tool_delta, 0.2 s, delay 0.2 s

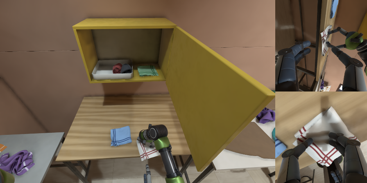R 63 775 400, 10 98 15, 95 -5 -32, 42, tips 0 -31 146, 12 28 147, -12 28 147. L 54 774 230, -4 31 95, -2 -95 31, 56, tips 0 37 146, 12 -36 147, -12 -36 147. Base. Head 7 39. Camera 1576, 0 63 78, 100 0 0

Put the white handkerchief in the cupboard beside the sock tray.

R491501500500500500499t500500500i500500500m500500500 L500500500500500500499t500500500i500500500m500500500 B500500500
